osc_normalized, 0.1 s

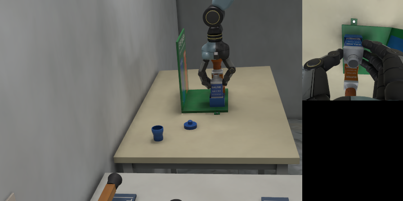R 776 95 917, 0 0 -100, 93 37 0, 43, tips 0 -33 174, 30 32 177, 0 34 178, -30 32 177. Base. Camera 141 1547 1465, 52 -77 -36, -85 -52 -10

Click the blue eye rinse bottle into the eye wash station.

[-0.001, 0.003, -0.002, 0.000, 0.000, 0.000, 0.61, 0.000, -0.104, 0.037, 0.000, 0.050, 0.015, 0.000, 0.060, 0.016, 0.000, 0.053, 0.015, 0.000, 0.000, 0.000]
